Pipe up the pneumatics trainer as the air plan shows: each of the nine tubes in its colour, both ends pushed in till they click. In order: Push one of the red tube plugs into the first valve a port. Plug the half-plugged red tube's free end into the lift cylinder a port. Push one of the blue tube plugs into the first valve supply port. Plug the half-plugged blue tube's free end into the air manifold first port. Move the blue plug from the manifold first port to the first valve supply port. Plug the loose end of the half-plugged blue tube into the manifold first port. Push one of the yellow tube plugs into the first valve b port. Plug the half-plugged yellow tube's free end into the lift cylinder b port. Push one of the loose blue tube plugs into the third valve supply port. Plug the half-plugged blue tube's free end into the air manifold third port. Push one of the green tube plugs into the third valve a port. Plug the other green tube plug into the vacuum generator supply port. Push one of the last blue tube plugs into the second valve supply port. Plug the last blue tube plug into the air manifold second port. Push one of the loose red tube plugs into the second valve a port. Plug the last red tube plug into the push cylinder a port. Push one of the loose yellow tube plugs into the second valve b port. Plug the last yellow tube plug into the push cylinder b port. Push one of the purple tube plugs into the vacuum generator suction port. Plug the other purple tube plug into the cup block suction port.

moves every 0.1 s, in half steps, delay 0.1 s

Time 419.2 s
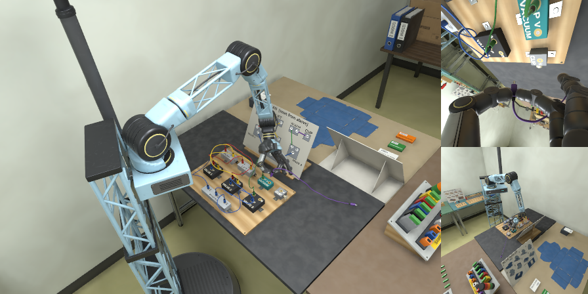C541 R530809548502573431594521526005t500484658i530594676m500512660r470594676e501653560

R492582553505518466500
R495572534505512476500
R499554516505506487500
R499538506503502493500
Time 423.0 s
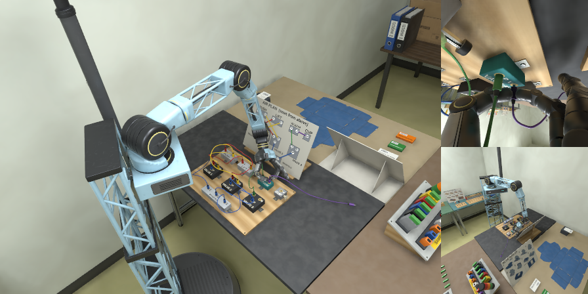C541 R529832557510573433599501515005t500484658i530595676m500512660r470594677e494675570

R500498500t500499500m500499500
R500496500m500501500
R500494498t500499500
R501496496t500498500m500502500
R501498494m500502500
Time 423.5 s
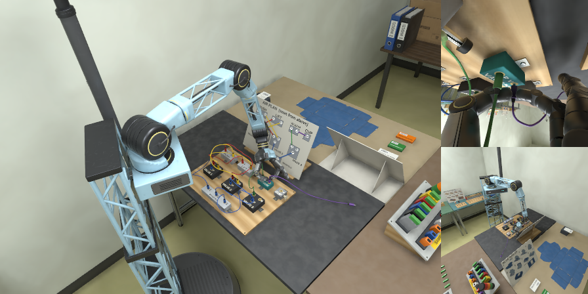C541 R529831557510573433599501515006t500483658i530595676m500513660r470594677e494674570

R502500492t500496500m500504500
R502498492502502500500
R502500492
R501500494t500500499i500513493r500514493
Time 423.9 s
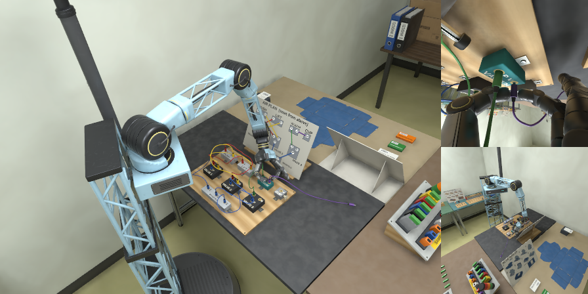C541 R529831556510574433599501515013t500480658i530595676m500516661r470594677e494673570

Ri500520489r500517491
Rr500521487
R500500498t500501500i500514491r500515490
Ri500511491r500513490
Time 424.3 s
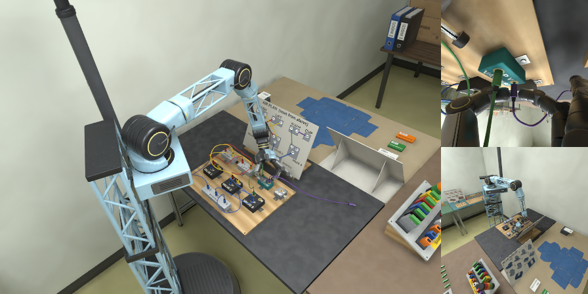C541 R529831555509574433599501515014t500480658i530613666m500517661r470614666e495673570

Ri500509493r500508493
hold
Rt500503500i500503498m500496499r500503497
Rt500505500m500494499
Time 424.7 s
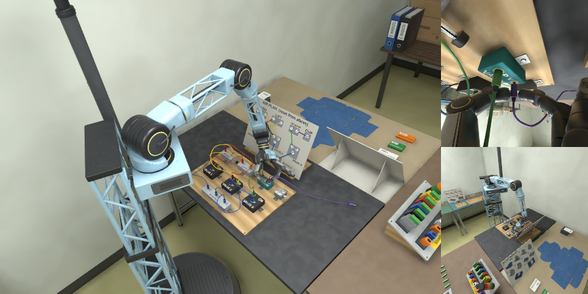C541 R529832555509574433599501515012t500481658i530624657m500516660r470624657e495673570

hold
Rt500501499m500497498r500500501
Rt500506496i500496503m500489493r500494505
Rt500510493i500493506m500482488r500493506
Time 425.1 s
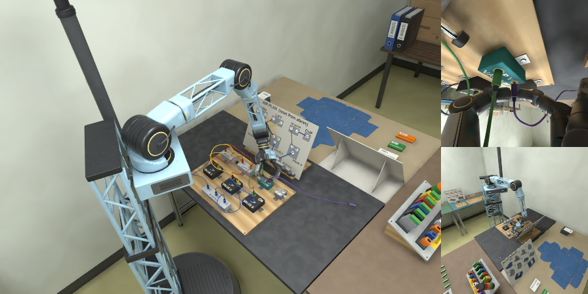C541 R529831555509574433599501515008t500483658i530624657m500514660r470625656e495673570

Rt500511493i500493506m500481488r500490508
R500500500t500512494i500492506m500481489r500494505
R500502500t500512494i500492506r500496503
Ri500492506r500498501
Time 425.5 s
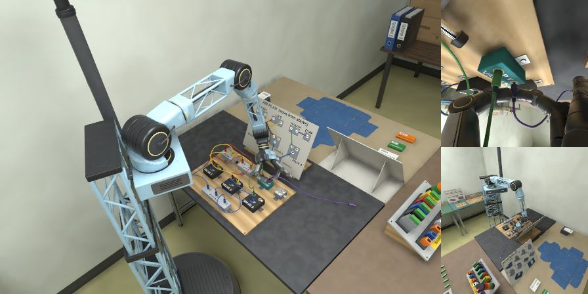C541 R529832555509574433599501514006t500484657i530615665m500513659r470611668e495673570

R500506500i500492505r500498501
R500508500i500492505r500498501
R500510500r500495503
R500514498i500494503r500494503
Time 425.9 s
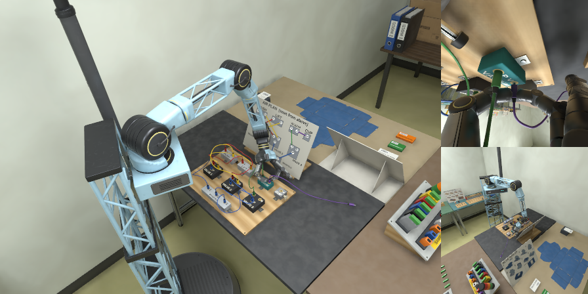C541 R529832555509574433599501515006t500484657i530605671m500513659r470608670e495674570

R500516498
R500516498i500495502m500480489r500495502
R500514498i500495502r500495503
Ri500495502r500494503e507508495
